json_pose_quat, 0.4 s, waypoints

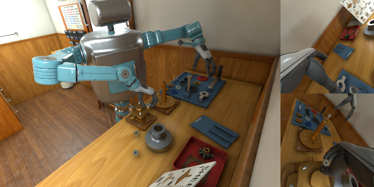R 412 33 938, 0 -1 -100, 37 93 -1, 25, tips 16 28 124, 23 67 125, 7 67 125. L 444 357 1052, 0 0 -100, -100 0 0, 96, tips 15 12 123, 24 -106 124, 6 -106 125. Base. Camera 959 -231 1397, -78 33 -54, 44 89 -9
{"right": {"position": [0.412, 0.033, 0.938], "rotation": [0.002, 0.186, 0.982, -0.006], "gripper": 0.025, "thumb": [0.016, 0.028, 0.124], "index": [0.023, 0.067, 0.125], "middle": [0.007, 0.067, 0.125]}, "left": {"position": [0.444, 0.357, 1.052], "rotation": [0.002, 0.706, -0.709, 0.001], "gripper": 0.096, "thumb": [0.015, 0.012, 0.123], "index": [0.024, -0.106, 0.124], "middle": [0.006, -0.106, 0.125]}, "base": [0.000, 0.000, 0.000]}

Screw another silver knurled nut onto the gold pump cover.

{"right": {"position": [0.414, 0.034, 0.938], "rotation": [0.002, 0.149, 0.989, 0.000], "gripper": 0.019, "thumb": [0.016, 0.027, 0.124], "index": [0.024, 0.059, 0.125], "middle": [0.007, 0.063, 0.125]}, "left": {"index": [0.024, -0.105, 0.124]}}
